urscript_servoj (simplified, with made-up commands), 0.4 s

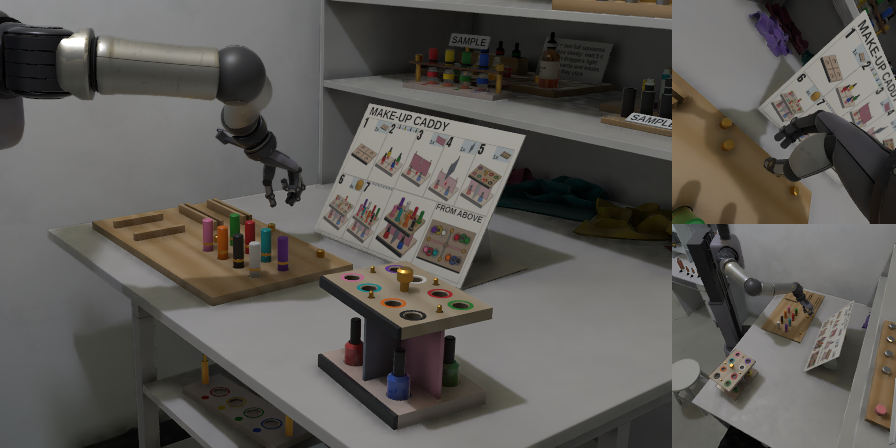R joints 86 53 71 93 -133 -61 87, 570 -254 859, -2 0 -100, 87 -49 -1, 24, tips 12 21 104, 20 58 105, 5 57 105, -9 34 55. Torso joints 799. Base. Camera -838 -1145 1327, 84 46 -30, 48 -88 2
servoj([1.5013, 0.9335, 1.2362, 1.6151, -2.3284, -1.0614, 1.5203])
rq_move(179)
set_thumb([0.012, 0.021, 0.104])
set_index([0.020, 0.058, 0.105])
set_middle([0.005, 0.057, 0.105])
set_ring([-0.009, 0.034, 0.055])
set_torso([0.799])
set_base([0.000, 0.000, 0.0000])

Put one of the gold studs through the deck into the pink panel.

servoj([1.4416, 0.6818, 1.1932, 1.3416, -2.3056, -0.9174, 1.5017])
rq_move(178)
set_thumb([0.013, 0.021, 0.104])
set_index([0.020, 0.057, 0.104])
set_middle([0.005, 0.057, 0.104])
set_torso([0.792])
